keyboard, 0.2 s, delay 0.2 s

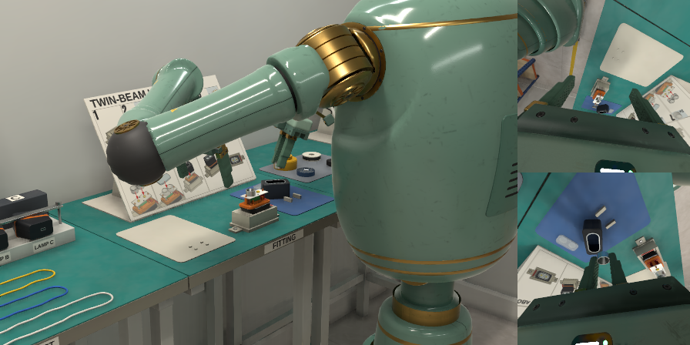R 50 506 1669, -33 94 -13, 36 0 -93, 21. L -106 435 1340, 19 93 30, -84 0 54, 99. Base. Camera 605, 0 31 95, 100 0 0

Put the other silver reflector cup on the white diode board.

R> a14 r3 s41 q6 x3
